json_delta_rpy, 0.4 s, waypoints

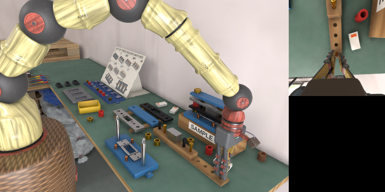R 693 -205 44, 0 0 -100, 96 28 0, 11. Base. Camera 248 -696 570, 28 88 -38, 96 -29 2

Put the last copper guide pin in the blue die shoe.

{"arm": {"position": {"x": -0.1, "y": 0.1, "z": 5.5}, "rotation": {"roll": 0.1, "pitch": -0.1, "yaw": 0.2}, "grip": 0.00}, "base": {"forward": -0.4, "left": 0.5, "turn_left": 0.0}}
